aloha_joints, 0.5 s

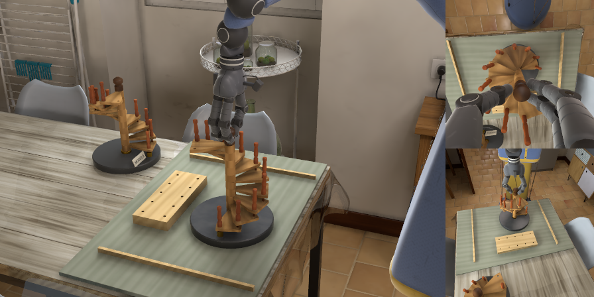R joints 123 24 -116 112 -64 23 80, 695 -28 1047, 1 7 -100, -12 99 6, 26, tips 0 -25 176, 15 23 178, -15 24 178. Torso joints 650. Base. Camera -166 1087 1735, 55 -69 -46, -79 -61 -3
[2.149, 0.418, -2.023, 1.954, -1.121, 0.401, 1.404, 0.17, 0.000, -0.025, 0.176, 0.015, 0.023, 0.178, -0.015, 0.024, 0.178, 0.650, 0.000, 0.000, 0.000]

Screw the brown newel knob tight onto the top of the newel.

[2.208, 0.362, -2.126, 1.912, -1.036, 0.501, 0.448, 0.17, 0.000, -0.025, 0.176, 0.015, 0.024, 0.178, -0.015, 0.024, 0.178, 0.650, 0.000, 0.000, 0.000]
